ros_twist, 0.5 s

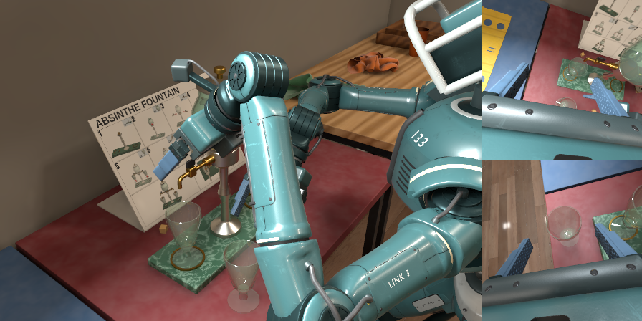R 376 210 178, 17 69 -70, 97 -25 -1, 102. L 462 315 359, 64 -16 -75, -22 -98 2, 102. Base. Camera 144 844 709, 34 -79 -51, -92 -38 -1

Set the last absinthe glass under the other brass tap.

right_twist: {linear: {x: 0.017, y: 0.043, z: -0.064}, angular: {x: 0.01, y: -0.03, z: -0.02}}
right_gripper: {position: 0.102}
left_twist: {linear: {x: 0.000, y: 0.000, z: 0.000}, angular: {x: 0.00, y: 0.00, z: 0.00}}
left_gripper: {position: 0.102}
cmd_vel: {linear: {x: 0.000, y: 0.000}, angular: {z: 0.000}}
